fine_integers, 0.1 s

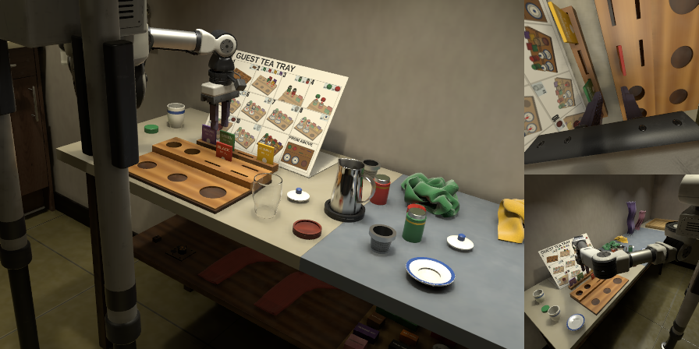R 743 169 117, 0 -1 -100, -100 -1 0, 34. Base. Camera -327 -719 611, 75 51 -42, 59 -80 7
74314,16902,11673,22200,-22051,88,3377,0,0,0

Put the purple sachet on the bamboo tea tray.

78007,22505,11873,22215,-22055,76,3377,-1,-2,0
